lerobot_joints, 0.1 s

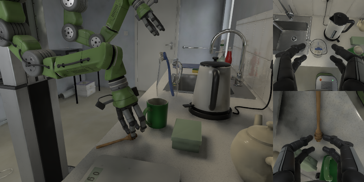R joints 6 -7 47 63 151 101 8, 584 -240 31, 33 0 -94, -67 70 -24, 24, tips 18 -21 145, 18 19 144, -18 19 144, -18 -19 144. L joints 2 -8 69 91 120 148 -150, 558 211 349, 63 2 -77, 3 -100 0, 68, tips 18 42 147, 18 -42 147, -18 -42 146, -18 42 147. Torso joints 833. Camera 764 -755 339, -31 90 -30, 95 32 -1
{"right_j1.pos": 5.7, "right_j2.pos": -7.0, "right_j3.pos": 46.6, "right_j4.pos": 63.5, "right_j5.pos": 150.7, "right_j6.pos": 100.7, "right_j7.pos": 7.7, "right_grip.pos": 19, "right_thumb_x.pos": 18.4, "right_thumb_y.pos": -21.4, "right_thumb_z.pos": 144.7, "right_index_x.pos": 18.4, "right_index_y.pos": 18.5, "right_index_z.pos": 144.2, "right_middle_x.pos": -18.4, "right_middle_y.pos": 18.5, "right_middle_z.pos": 144.2, "right_ring_x.pos": -18.4, "right_ring_y.pos": -18.5, "right_ring_z.pos": 144.2, "left_j1.pos": 1.7, "left_j2.pos": -8.5, "left_j3.pos": 69.3, "left_j4.pos": 91.1, "left_j5.pos": 120.3, "left_j6.pos": 147.6, "left_j7.pos": -149.6, "left_grip.pos": 54, "left_thumb_x.pos": 18.4, "left_thumb_y.pos": 41.9, "left_thumb_z.pos": 146.7, "left_index_x.pos": 18.4, "left_index_y.pos": -42.3, "left_index_z.pos": 146.7, "left_middle_x.pos": -18.4, "left_middle_y.pos": -41.8, "left_middle_z.pos": 146.5, "left_ring_x.pos": -18.4, "left_ring_y.pos": 41.9, "left_ring_z.pos": 146.6, "t1.pos": 832.9}

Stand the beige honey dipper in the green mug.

{"right_j1.pos": 5.7, "right_j2.pos": -6.7, "right_j3.pos": 45.7, "right_j4.pos": 63.4, "right_j5.pos": 151.4, "right_j6.pos": 99.2, "right_j7.pos": 8.4, "right_grip.pos": 30, "right_thumb_x.pos": 18.4, "right_thumb_y.pos": -27.1, "right_thumb_z.pos": 146.4, "right_index_x.pos": 18.4, "right_index_y.pos": 27.0, "right_index_z.pos": 146.4, "right_middle_x.pos": -18.4, "right_middle_y.pos": 27.0, "right_middle_z.pos": 146.4, "right_ring_x.pos": -18.4, "right_ring_y.pos": -27.0, "right_ring_z.pos": 146.4, "left_j1.pos": 1.7, "left_j2.pos": -8.6, "left_j3.pos": 69.4, "left_j4.pos": 91.1, "left_j5.pos": 120.3, "left_j6.pos": 147.6, "left_j7.pos": -149.6, "left_grip.pos": 54, "left_thumb_x.pos": 18.4, "left_thumb_y.pos": 42.3, "left_thumb_z.pos": 146.7, "left_index_x.pos": 18.4, "left_index_y.pos": -42.3, "left_index_z.pos": 146.7, "left_middle_x.pos": -18.4, "left_middle_y.pos": -41.7, "left_middle_z.pos": 146.5, "left_ring_x.pos": -18.4, "left_ring_y.pos": 42.1, "left_ring_z.pos": 146.5, "t1.pos": 832.9}
